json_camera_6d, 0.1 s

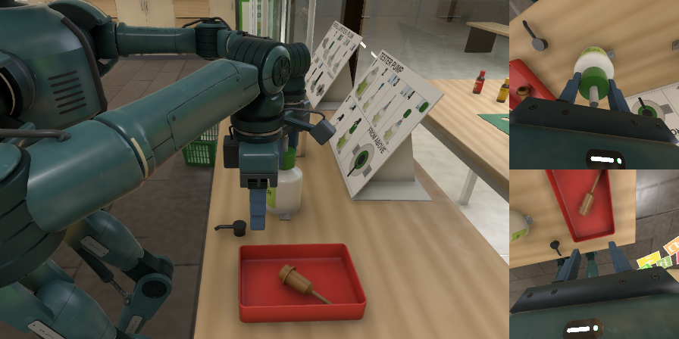R 3 57 532, 0 86 51, 3 51 -86, 52. L 65 -27 788, -1 86 51, 59 -41 70, 47. Base. Camera 1317, 0 -87 -50
{"right": {"position": [0.003, 0.057, 0.532], "rotation": [1.000, -0.010, 0.024, 0.026, 0.510, -0.860], "gripper": 0.052}, "left": {"position": [0.065, -0.027, 0.788], "rotation": [-0.810, -0.306, 0.501, 0.587, -0.407, 0.700], "gripper": 0.047}, "base": [0.000, 0.000, 0.000]}

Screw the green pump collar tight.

{"right": {"position": [0.004, 0.057, 0.532], "rotation": [1.000, -0.010, 0.024, 0.026, 0.510, -0.860], "gripper": 0.052}, "left": {"position": [0.065, -0.027, 0.788], "rotation": [-0.714, -0.365, 0.598, 0.700, -0.352, 0.621], "gripper": 0.036}, "base": [0.000, 0.000, 0.000]}
